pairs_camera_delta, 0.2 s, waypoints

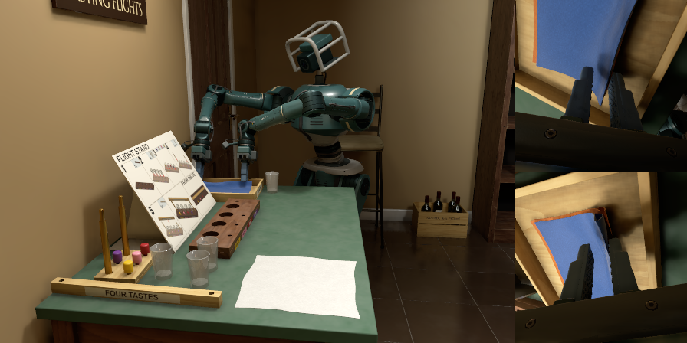R -235 28 1723, -6 98 -17, 18 18 97, 18. L -52 31 1691, -5 98 -18, 16 18 97, 18. Base. Camera 488, -3 -97 -25

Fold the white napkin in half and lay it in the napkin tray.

R: position x=+2 y=-8 z=+3 grip=+3 | L: position x=+1 y=-9 z=+3 grip=+3 | base forward=+0 left=+0 turn_left=+0.0
